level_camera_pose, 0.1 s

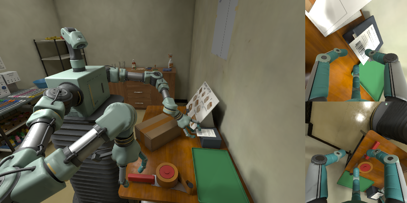R -97 443 333, 0 100 0, 14 0 99, 60, tips 0 -38 147, 33 19 147, -33 19 146. L 257 583 727, 68 72 -9, 72 -69 -10, 49, tips 0 33 147, 28 -17 146, -28 -16 147. Base. Camera 662, -1 44 90, 100 3 0
R476611333500600500514500599060t500500500i500500500m500500500 L564646432568572491572431490049t500500500i500500500m500500500 B500500500

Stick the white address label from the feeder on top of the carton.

Rt500500501i501500500 L564646432568572491572431490050t500500499
